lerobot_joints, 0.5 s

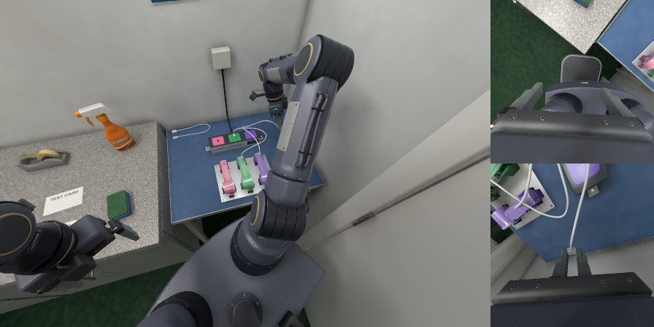R joints 49 30 10 81 -36 75 -63, 320 -562 143, -35 -3 -94, 57 -80 -19, 15. L joints -35 -6 4 121 -15 78 45, 251 124 309, 0 0 -100, 2 -100 0, 110. Torso joints 537. Base. Head -45 58. Camera 20 -50 737, 38 -38 -85, -71 -71 0
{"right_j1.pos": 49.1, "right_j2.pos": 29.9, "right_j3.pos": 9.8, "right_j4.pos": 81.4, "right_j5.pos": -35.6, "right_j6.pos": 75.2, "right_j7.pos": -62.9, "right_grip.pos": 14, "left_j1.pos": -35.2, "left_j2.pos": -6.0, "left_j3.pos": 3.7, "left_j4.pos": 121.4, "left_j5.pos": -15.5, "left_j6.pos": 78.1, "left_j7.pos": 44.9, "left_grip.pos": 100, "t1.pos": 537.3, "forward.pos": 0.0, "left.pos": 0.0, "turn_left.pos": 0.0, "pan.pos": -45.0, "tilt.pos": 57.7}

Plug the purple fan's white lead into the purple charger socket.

{"right_j1.pos": 61.7, "right_j2.pos": 28.6, "right_j3.pos": 22.0, "right_j4.pos": 73.1, "right_j5.pos": -9.1, "right_j6.pos": 77.6, "right_j7.pos": -91.2, "right_grip.pos": 0, "left_j1.pos": -35.2, "left_j2.pos": -6.0, "left_j3.pos": 3.7, "left_j4.pos": 121.4, "left_j5.pos": -15.5, "left_j6.pos": 78.1, "left_j7.pos": 45.0, "left_grip.pos": 100, "t1.pos": 537.2, "forward.pos": 0.1, "left.pos": 0.0, "turn_left.pos": 0.0, "pan.pos": -44.9, "tilt.pos": 57.7}
